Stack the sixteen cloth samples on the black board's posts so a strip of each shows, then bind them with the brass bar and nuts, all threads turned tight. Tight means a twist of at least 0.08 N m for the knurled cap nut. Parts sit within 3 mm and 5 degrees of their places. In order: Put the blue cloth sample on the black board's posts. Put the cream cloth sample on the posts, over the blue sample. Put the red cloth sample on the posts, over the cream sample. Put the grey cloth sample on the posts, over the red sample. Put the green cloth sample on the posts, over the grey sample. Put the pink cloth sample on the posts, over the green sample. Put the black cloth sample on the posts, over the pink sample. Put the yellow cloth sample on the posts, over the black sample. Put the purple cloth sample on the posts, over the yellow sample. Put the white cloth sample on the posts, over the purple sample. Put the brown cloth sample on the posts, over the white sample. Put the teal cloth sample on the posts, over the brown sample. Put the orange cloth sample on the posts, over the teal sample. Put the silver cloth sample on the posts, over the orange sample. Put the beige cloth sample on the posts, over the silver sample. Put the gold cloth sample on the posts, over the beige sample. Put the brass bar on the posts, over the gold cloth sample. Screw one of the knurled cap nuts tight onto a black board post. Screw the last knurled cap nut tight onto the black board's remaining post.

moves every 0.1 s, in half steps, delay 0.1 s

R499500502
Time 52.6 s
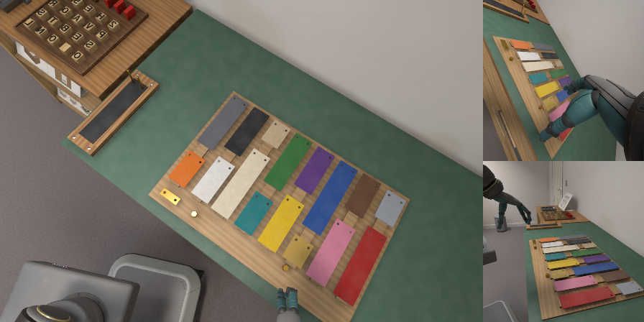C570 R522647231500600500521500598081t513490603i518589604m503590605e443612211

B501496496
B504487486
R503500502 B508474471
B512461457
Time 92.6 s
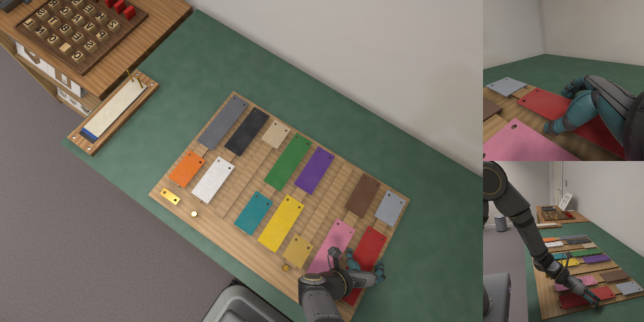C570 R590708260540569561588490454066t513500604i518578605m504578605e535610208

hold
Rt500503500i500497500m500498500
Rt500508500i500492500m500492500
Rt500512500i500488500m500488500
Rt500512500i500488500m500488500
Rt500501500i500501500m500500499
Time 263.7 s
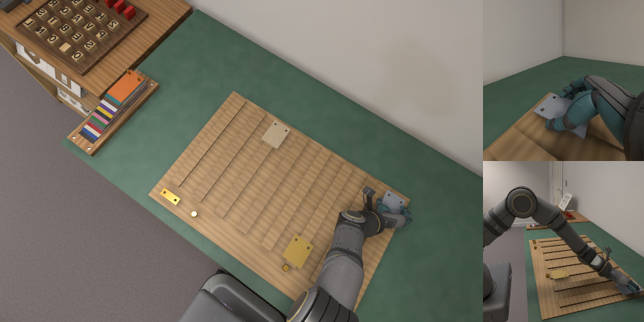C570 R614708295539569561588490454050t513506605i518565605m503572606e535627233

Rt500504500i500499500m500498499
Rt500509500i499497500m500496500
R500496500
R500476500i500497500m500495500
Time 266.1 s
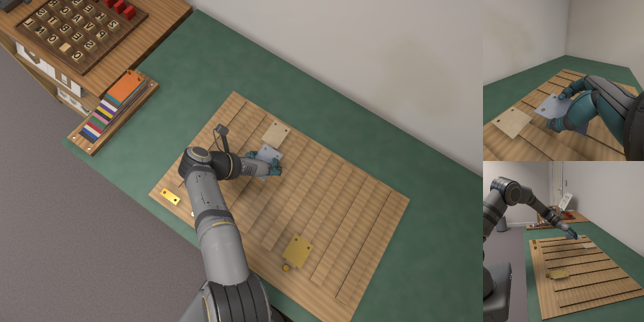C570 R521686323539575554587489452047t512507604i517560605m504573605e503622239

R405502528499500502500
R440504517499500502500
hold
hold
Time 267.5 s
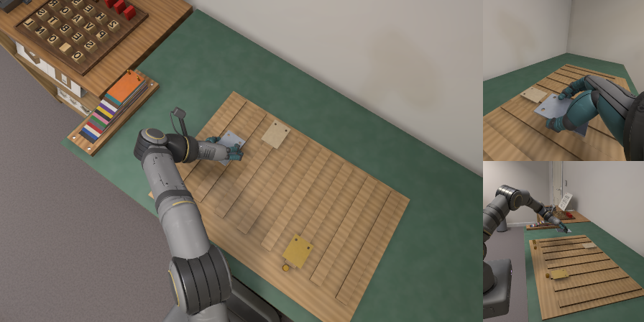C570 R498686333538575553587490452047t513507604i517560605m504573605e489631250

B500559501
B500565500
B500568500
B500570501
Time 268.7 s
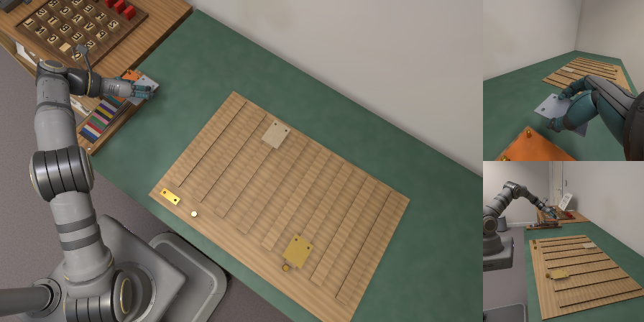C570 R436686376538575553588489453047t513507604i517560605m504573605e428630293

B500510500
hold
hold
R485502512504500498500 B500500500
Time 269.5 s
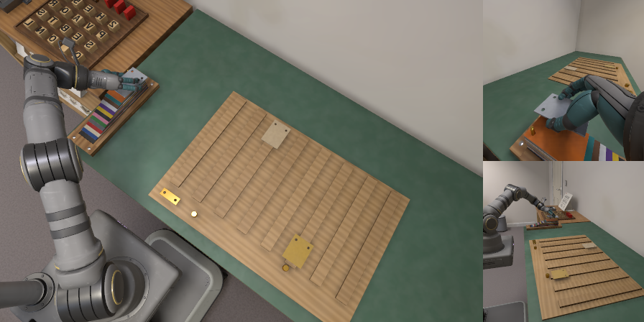C570 R427687383541571557587489452047t513507604i517560605m504573605e418637300

R477508519508500495500
R489510510
R495512504
R502510501501498498500
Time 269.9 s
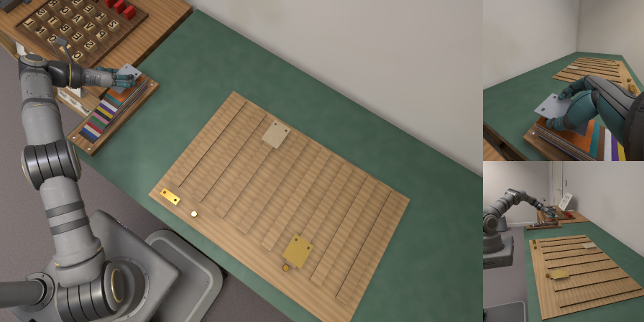C570 R424688386542568560587489451047t513507604i517560605m504573605e416642301

R503504499
hold
hold
hold
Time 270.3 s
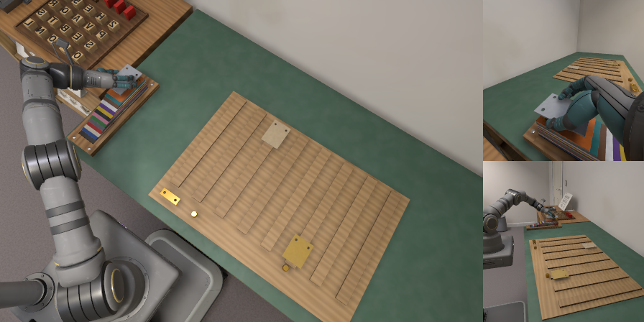C570 R424689386542568560587488452047t513507604i517560605m504573605e415643301

R501504498
R500508500499502502500
R500512500
R502510501
R503506499
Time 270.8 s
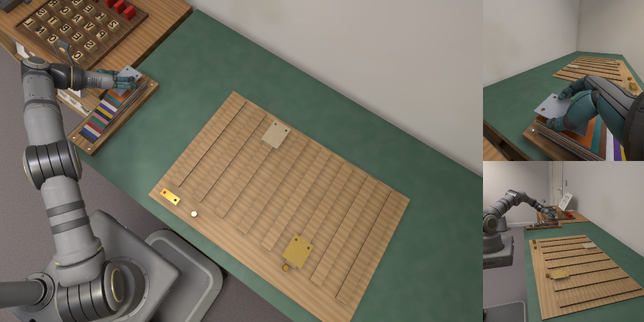C570 R424691386542568559587488451047t513507604i517560605m504573605e415644302

R504504500
R503502499
R500502500
R499500497
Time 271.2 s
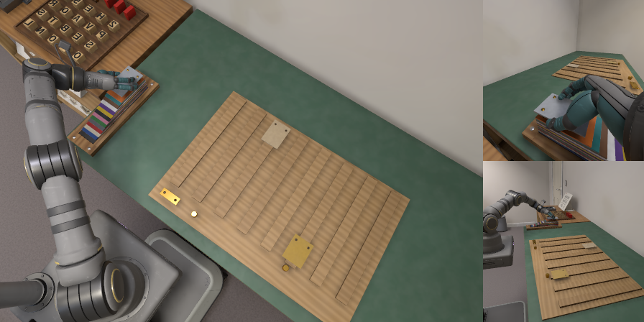C570 R424692386542568559587488451047t513507604i517560605m504573605e415644302

hold
R502500497
R506500499
R504502500
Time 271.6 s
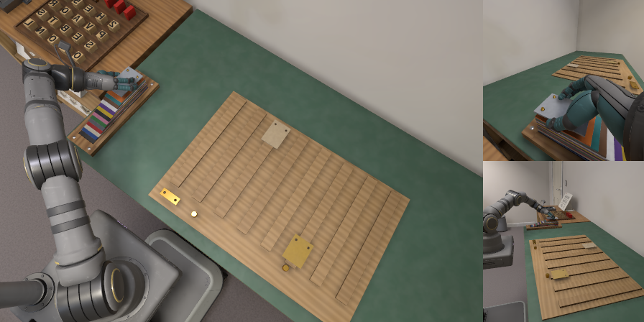C570 R424692386542568559587488452047t513507604i517560605m504573605e415644302

R503502499
hold
hold
hold
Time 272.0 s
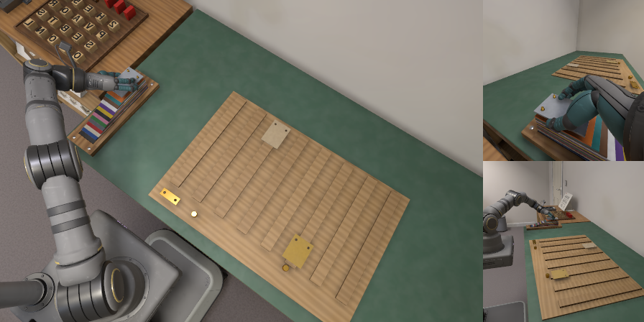C570 R424693386542568559587488451047t513507604i517560605m504573605e415644302

R502508501
R502516501
R502516501501498498500
hold
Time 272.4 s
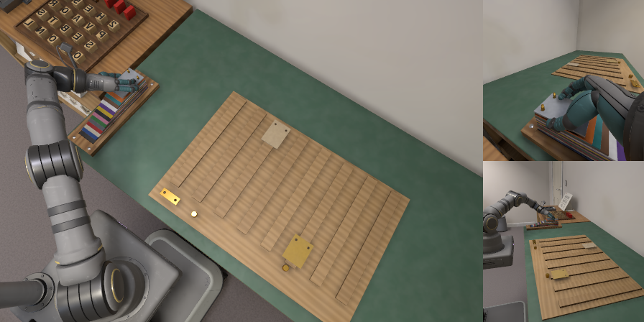C570 R424694386542568559587488451047t513507604i517560605m504573605e415645302

R501500498
hold
hold
Rt500504500m500497500
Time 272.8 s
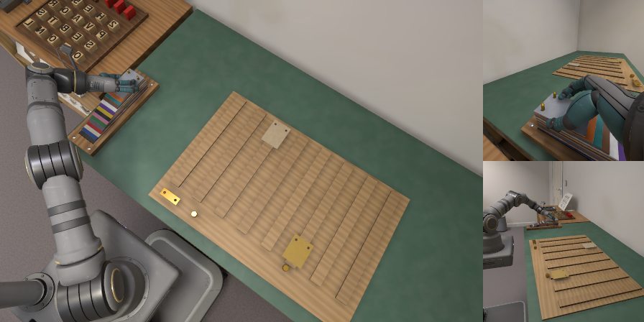C570 R424695386542568560587488452047t513507604i517560605m504573605e415645302

Rt500499500m500499500
Ri500501500m500501500
Rt500498500i500502500m500502500
Rt500498500i500503500m500502500
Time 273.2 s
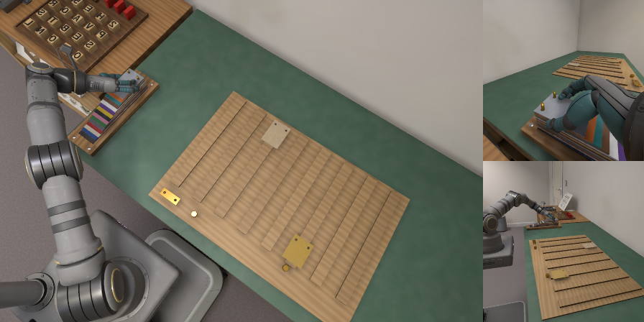C570 R424695386542568560587488452050t513505604i517561605m503574606e415645302

Rt500497500i500504500m500503500
Rt500493500i500513500m500507500
Rt500495500i500515500m500505500
Rt500498500m500502500
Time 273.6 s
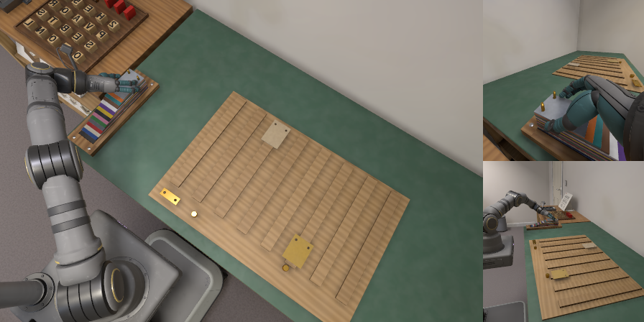C570 R424695386542568560587488452061t513501604i518569605m503579606e415645302

Ri500506500m500498500
R503488499
R504468498
R523446493
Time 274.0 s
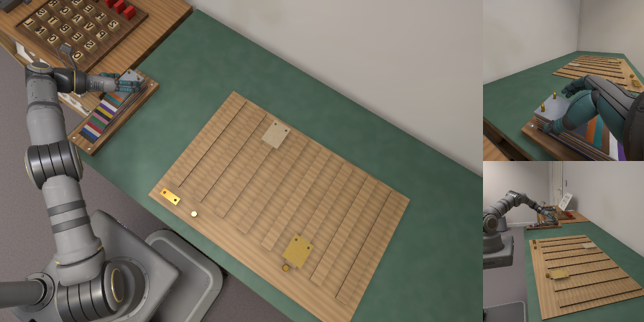C570 R424693386542568560587488452066t513500604i518578605m503578606e415644302

R553436483
R587444474
R611468465499500502500
R625490462
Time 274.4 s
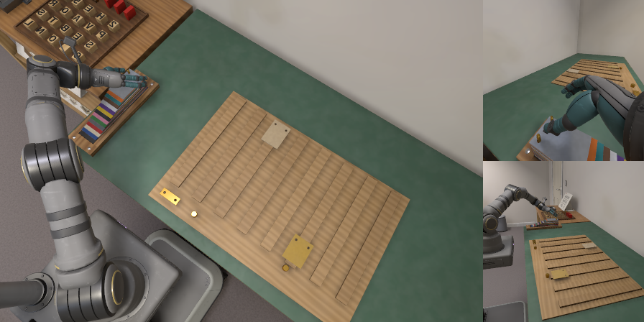C570 R436684382542568560587488452066t513500604i518578605m503578606e423632297

R629506460
R630512458
R630514458
R630514458
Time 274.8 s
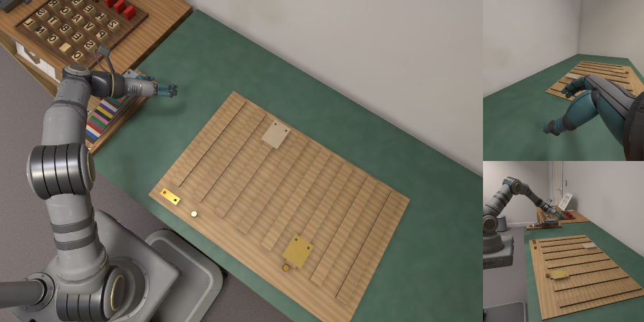C570 R458686375542568560587488453066t513500604i518578605m503578606e433622291

R629514460499500502500
R629514460
R629514460
R629512460
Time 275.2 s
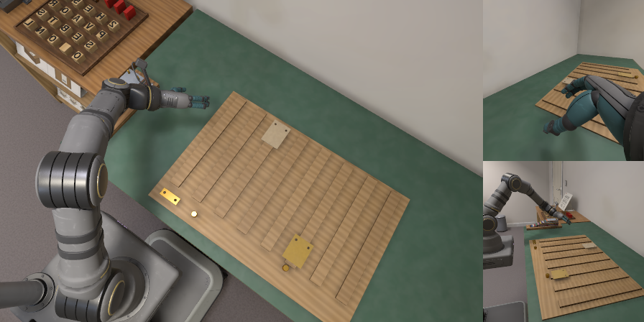C570 R478688369541568560587489453066t513500604i518578605m503578606e439619287

R629512460
R629514460502500501500
R629514460
R629514460
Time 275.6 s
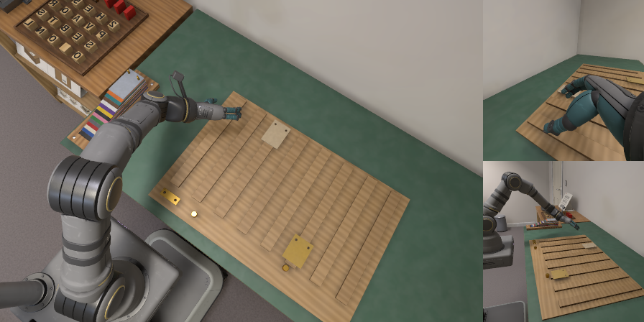C570 R500690362541568560587489453066t513500604i518578605m503578606e446617283

R630514458499498502500
R627518459
R624526459
R605538467
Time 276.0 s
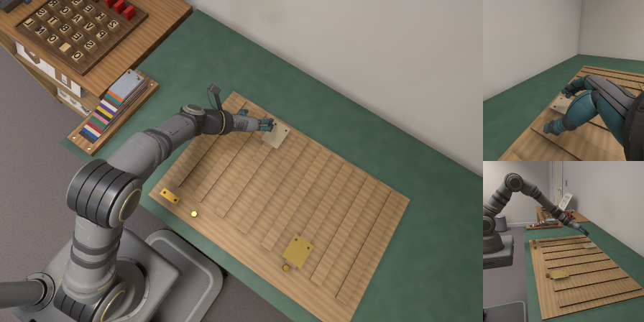C570 R523693355540569560588490454066t513500604i518578605m503578606e453618281

R574548475
R541546488
hold
hold
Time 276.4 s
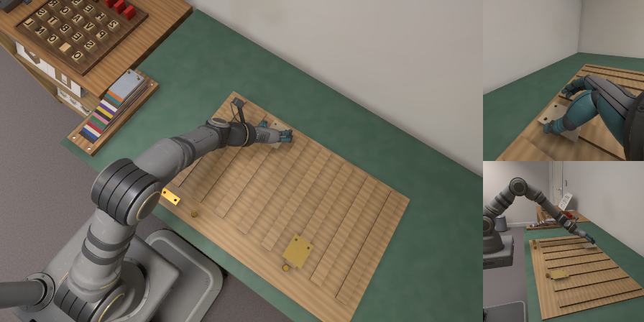C570 R535701351540569560588490454066t513500604i518578605m503578606e459623283

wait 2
R500500500
hold
R500500500
R500500500
hold
R500500500
hold
R500500500
R500502500
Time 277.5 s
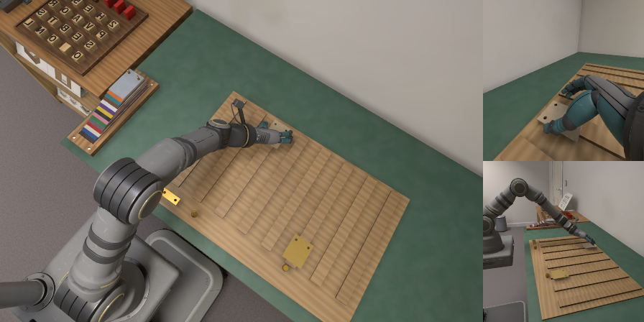C570 R535702351540569560588490454066t513500604i518578605m503578606e460624284

R502510501
R504520500
R504524500
R503524499
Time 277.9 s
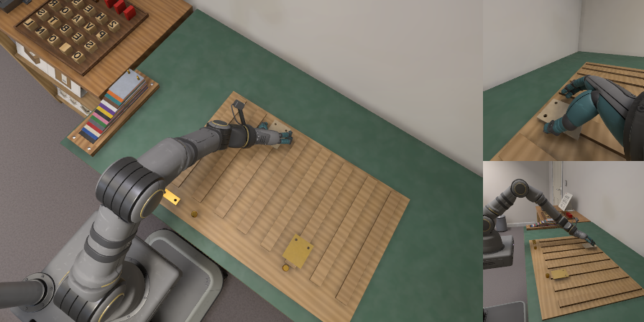C570 R536704352540569560588490454066t513500604i518578605m503578606e460625284

R500520500
R500514500
R500508500
hold
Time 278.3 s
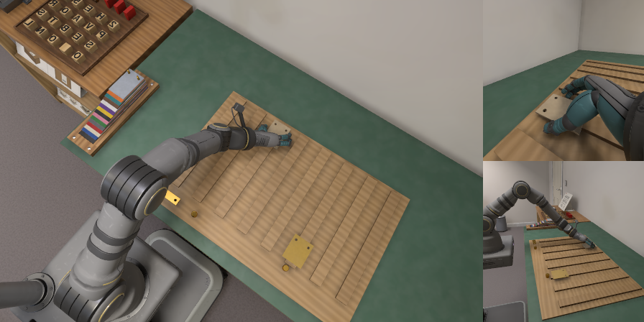C570 R536707352540569560588490454066t513500604i518578605m503578606e461627286

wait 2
R503500499t500506500i500495500m500495500
Rt500512500i500489500m500489500
Rt500512500i500489500m500489500
Rt500507500i500489500m500491500
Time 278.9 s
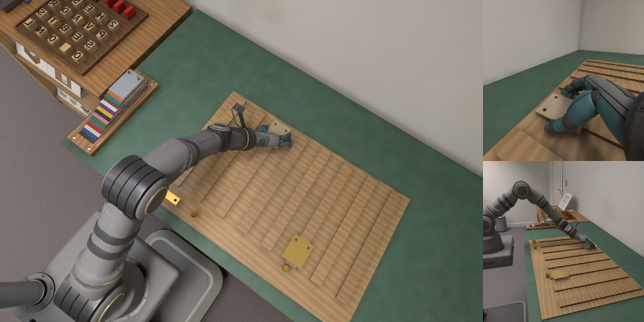C570 R536708352540569560588490454054t513506605i518571606m503573606e461627286

Rt500502500i500502500m500499499
Rt500507500i500501500m500498499
R500488500t500508500
R500468500t500509499i500498499m500495499
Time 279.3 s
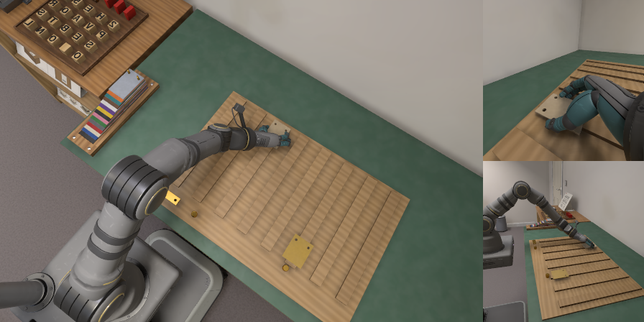C570 R536708352540569560588490454052t513506605i518568606m503573606e461627286

R485444502m500493499
R462424507t499507500i500498500m501492499
R430424513499500502500t499506500
R405438521496500502500
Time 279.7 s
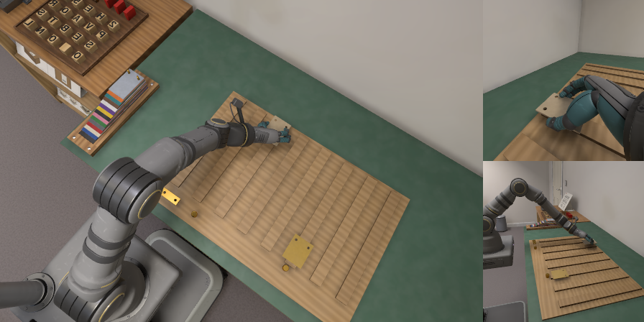C570 R533700352540569561588490454050t513508604i518566605m503574605e459622283

R386460524
R376476524
R374484525496502502500
R374488525
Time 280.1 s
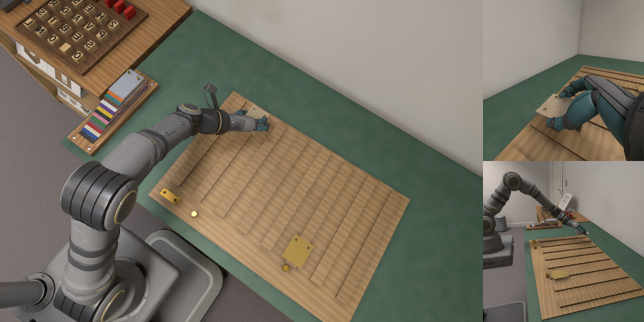C570 R515691356539570560588490454050t513508605i518565605m504574605e451616280

R373490527496502502500
R373490527
R373488527496500502500
R373488527496500502500
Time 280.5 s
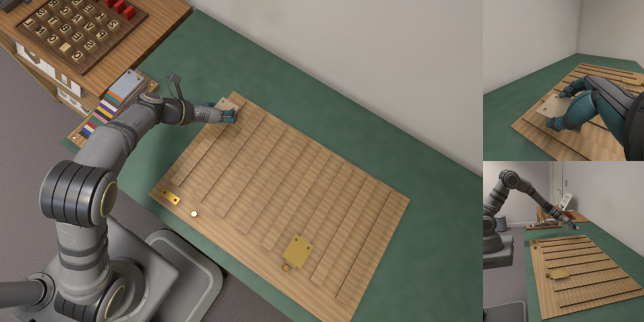C570 R493689361539571558588490453050t513508605i518565605m504574605e444615280

R374490525496502502500
R374490525496502502500
R374490528
R377490532497500501500
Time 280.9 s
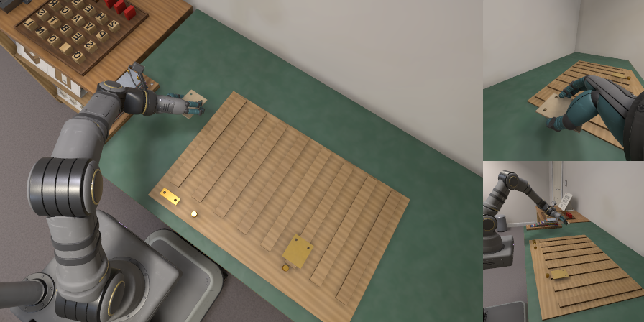C570 R470687365539573556588490453050t513508605i518565605m504574605e438616284

R378492537497500501500
R381496544496500502500
R393498547
R416502544
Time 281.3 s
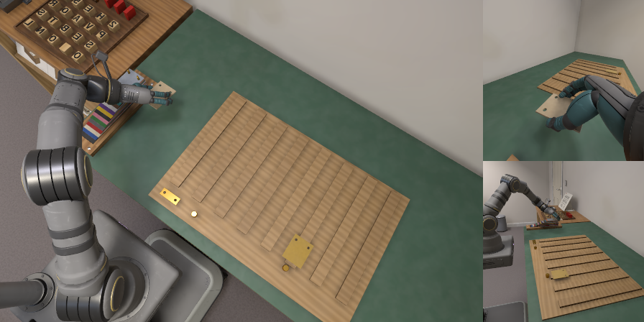C570 R448686372538575554587489453050t513508605i518565605m504574605e431622290

R444502533500500500500
R472502518
R491500506500500500500
hold
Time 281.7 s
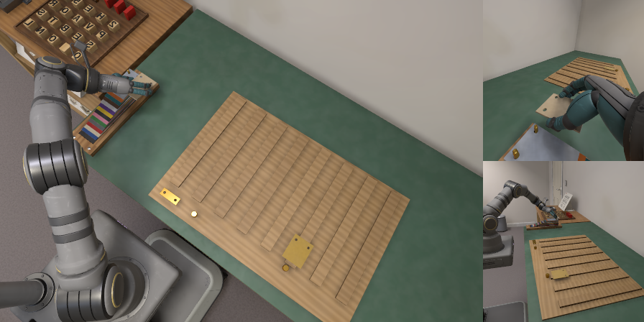C570 R436686378538575553587489452050t513508605i518565605m504574605e425630296

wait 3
R503498499
R504496500
hold
hold
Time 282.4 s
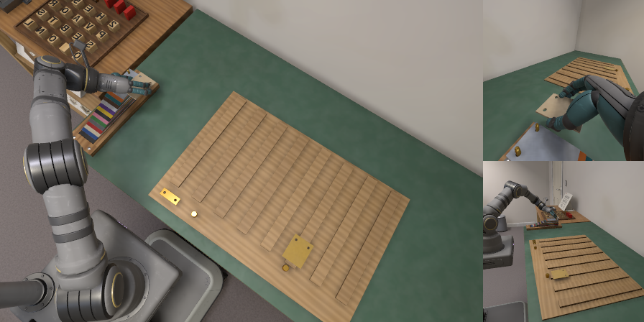C570 R436686378538575553587489452050t513508605i518565605m504574605e425630296

hold
R483502513504500498500
R464504524510500495500
R447506536514500492500
R445508536515500491500
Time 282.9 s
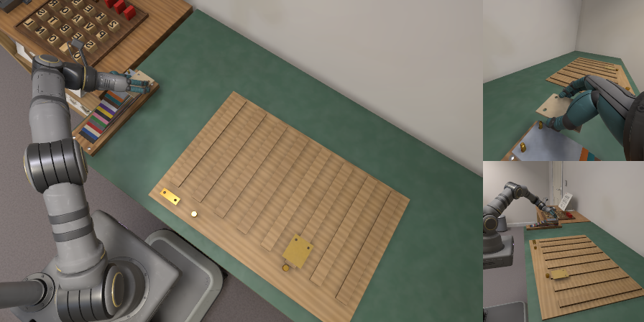C570 R433686380539574555587489452050t513508605i518565605m504574605e423633298

R456508529511498493500
R470510521509498494500
R486512510
R495514504
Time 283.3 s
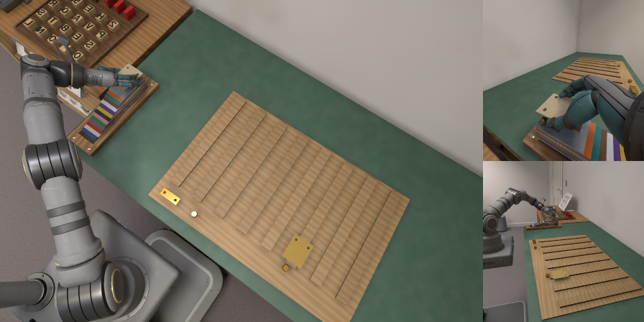C570 R425688386543568560587488452050t513508605i518565605m504574605e416642301

hold
hold
hold
hold
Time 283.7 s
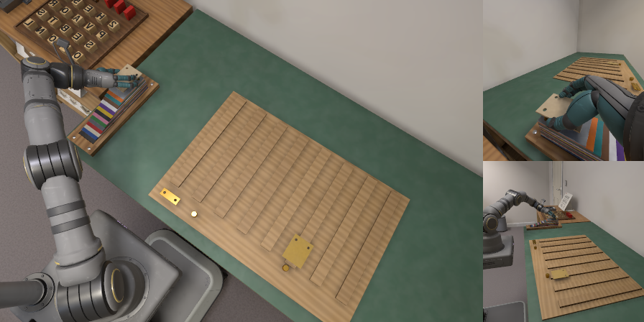C570 R424690387543566561587488452050t513508605i518565605m504574605e415643302

R502504501
R502508501
R502512501
R501510498
R503508499
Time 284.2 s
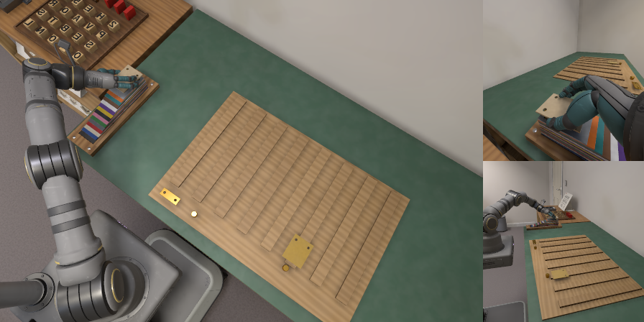C570 R424691387543566561587488452050t513508605i518565605m504574605e415644302

hold
R502502501
R500502500
hold
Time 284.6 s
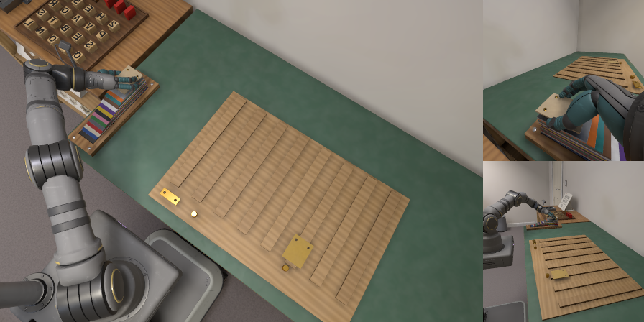C570 R424692387543566561587488452050t513508605i518565605m504574605e415645302

R501502498
R504500498
hold
R504500498
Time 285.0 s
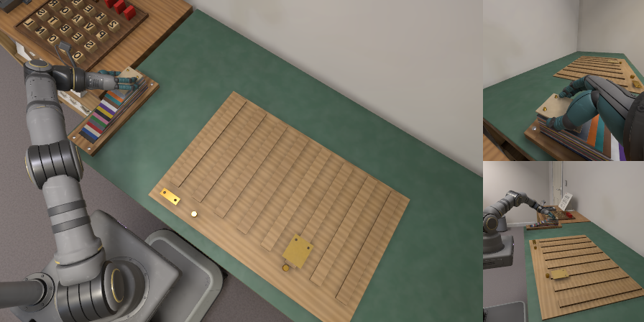C570 R424692387543567561587488452050t513508605i518565605m504574605e415645302

R503502499
hold
hold
hold
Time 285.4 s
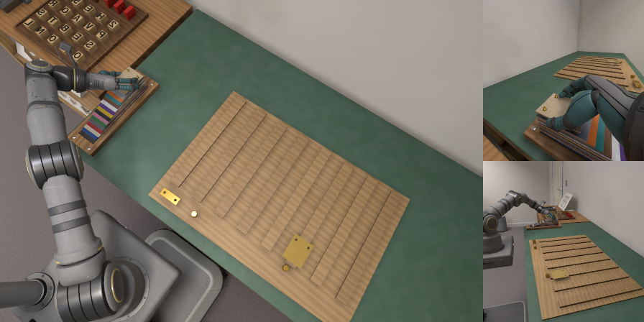C570 R424693387543567561587488452050t513508605i518565605m504574605e415645302

R500504500
R500508500
R500508500
hold
hold
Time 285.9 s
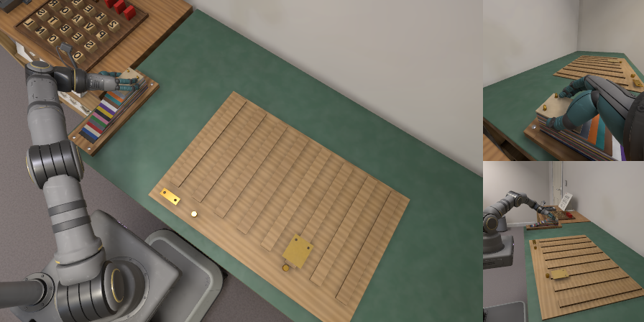C570 R424694387543566561587488452050t513508605i518565605m504574605e415646302

R503500499
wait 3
Rt499503500m500497500
Rt500499500m500501500
Ri500501500
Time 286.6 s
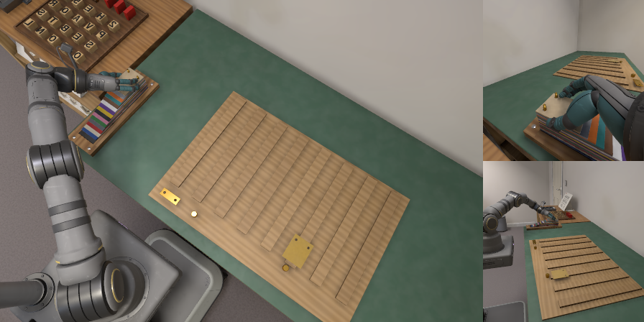C570 R424694387543567561587488452050t513507605i518565605m504574606e415646302

Rt500498500i500502500m500502500
Rt500498500i500503500m500502500
Rt500497500i500504500m500503500
Rt500494500i500511500m500505500
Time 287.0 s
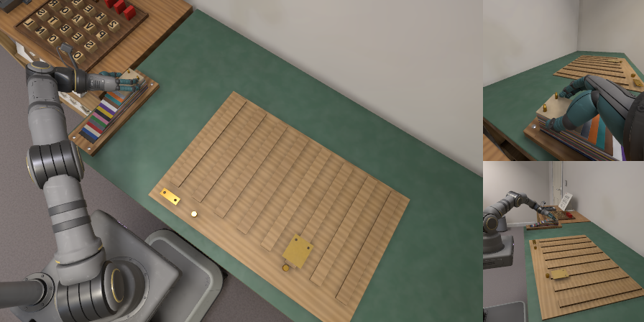C570 R424694387543567561587488452054t513505605i518568605m504576606e415646302

Rt500495500m500503500
Rm500500499
Rt500499500m500499500
R504486498m500499500
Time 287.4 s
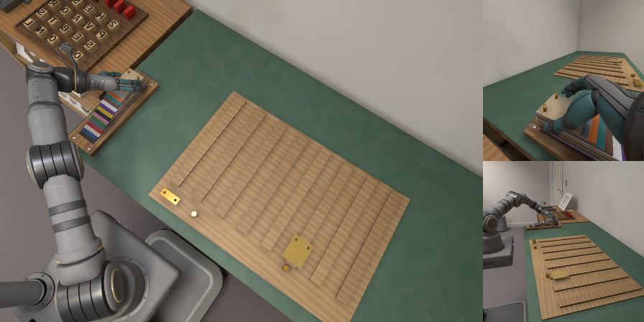C570 R424694387543567561587488452066t513500605i518578605m504579605e415646302

R505468496
R523454481
R550454461501500503500e534416467
R579470438
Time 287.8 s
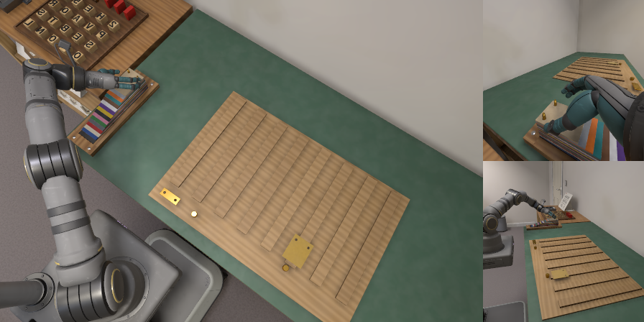C570 R426689385543566561587488452066t513500605i518578605m504579605e416642301

R594490424
R600506419
R602514420
R602518420497500501500
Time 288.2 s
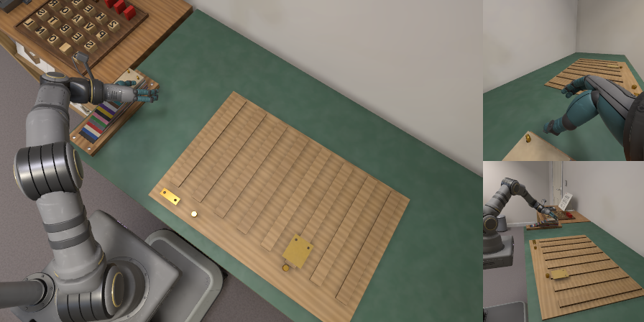C570 R444688371542566562587490452066t513500605i518578605m504579605e427622290

R602520420
R600520419
R600520419
R600520419499500502500
